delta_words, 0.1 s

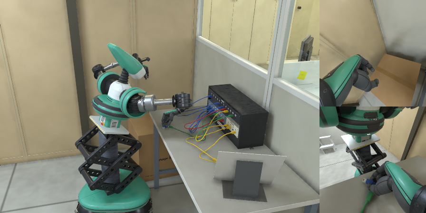R 42 1002 1904, -29 76 -58, -91 -4 42, 3, tips 16 34 124, 16 60 126, 7 44 74, -10 40 66, -21 39 60. L -109 814 2420, 21 98 -7, -31 0 -95, 14, tips 15 -27 124, 15 -68 126, 6 -43 74, -10 -40 66, -21 -39 59. Base. Camera 1776, 0 41 91, 100 0 0

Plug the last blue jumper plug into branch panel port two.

R down 3 tipaway 0 close 3t500515494i503483493m500500497r500500497l500500497 L right 0 open 1t500500500i500500500m500500500r500500500l500500500
